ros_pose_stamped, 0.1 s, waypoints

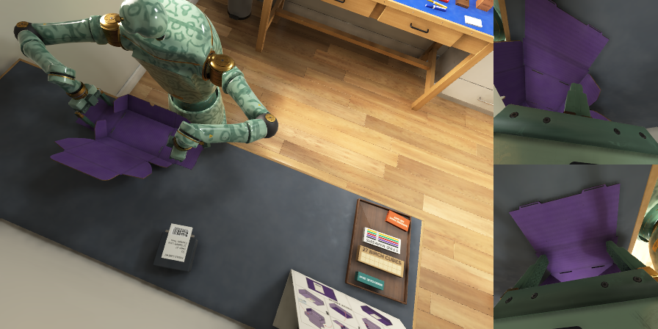R 473 -177 822, 0 28 -96, -100 -1 0, 110. L 526 202 878, 3 -40 -91, 97 22 -7, 0. Base. Camera 848 530 1780, -39 -5 -92, -36 93 10
right_pose: {position: {x: 0.4725, y: -0.1773, z: 0.8220}, orientation: {x: -0.704, y: 0.696, z: 0.098, w: 0.100}}
right_gripper: {position: 0.1100}
left_pose: {position: {x: 0.5262, y: 0.2020, z: 0.8781}, orientation: {x: 0.605, y: 0.769, z: -0.154, w: 0.138}}
left_gripper: {position: 0.0000}
base: {forward: 0.0000, left: 0.0000, turn_left: 0.000}

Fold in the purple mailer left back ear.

right_pose: {position: {x: 0.4726, y: -0.1772, z: 0.8187}, orientation: {x: -0.704, y: 0.695, z: 0.103, w: 0.105}}
left_pose: {position: {x: 0.5480, y: 0.2089, z: 0.8702}, orientation: {x: 0.639, y: 0.736, z: -0.166, w: 0.150}}
base: {forward: -0.0002, left: 0.0000, turn_left: 0.000}
